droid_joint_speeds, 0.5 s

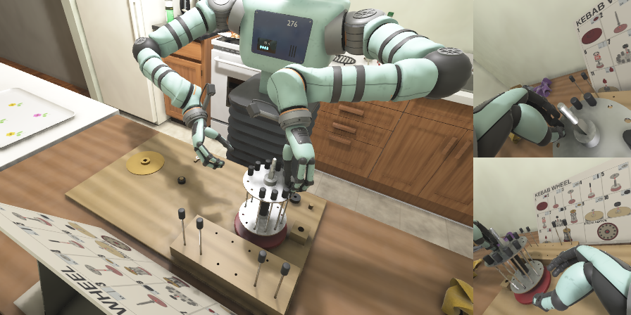R joints 56 42 -67 103 -146 30 -80, 474 43 144, -15 88 -45, 98 8 -18, 40, tips 13 13 105, 18 66 105, 3 66 105. L joints 78 56 -79 110 85 -124 167, 523 229 185, 22 5 -97, -62 -77 -18, 13, tips 12 -27 104, 18 -54 105, 3 -52 106. Torso joints 342. Base. Camera 914 287 541, -71 -34 -62, -48 87 7

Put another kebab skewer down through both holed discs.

[0.00, 0.00, 0.00, -0.01, 0.01, 0.00, 0.00, 0.50, 0.000, 0.000, 0.000, 0.000, 0.000, 0.000, 0.000, 0.000, 0.000, 0.11, -0.09, 0.23, -0.39, -0.04, 0.29, -0.80, 0.73, 0.000, 0.004, 0.000, -0.002, 0.000, 0.000, 0.000, -0.005, 0.000, 0.000, 0.000, 0.000, 0.000]
